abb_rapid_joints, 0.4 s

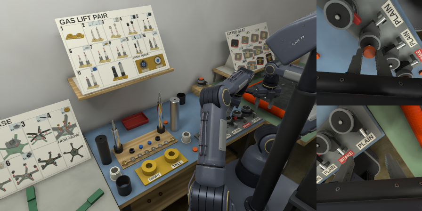R joints -34 -35 -46 116 -45 88 34, 210 -434 872, 0 0 -100, -65 -76 0, 61. L joints -58 66 22 53 -36 89 -65, 318 -278 852, 16 12 -98, -58 81 0, 25. Torso joints 334. Base. Camera -136 539 1507, 65 -51 -56, -63 -77 -4
T_ROB_R: MoveAbsJ [-34.4,-35.1,-46.4,115.7,-44.7,88.1,34.2], vmax, fine, tool0;
T_ROB_R: g_MoveTo 60.8;
T_ROB_L: MoveAbsJ [-58.4,65.8,21.6,53.2,-36.4,88.7,-65.1], vmax, fine, tool0;
T_ROB_L: g_MoveTo 25.0;
Set_torso [333.7];
Set_base [0.0,0.0,0.0];

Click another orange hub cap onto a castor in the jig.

T_ROB_L: MoveAbsJ [-58.4,66.1,21.4,53.9,-36.5,87.7,-64.7], vmax, fine, tool0;
T_ROB_L: g_MoveTo 15.6;
Set_base [0.1,0.1,0.0];
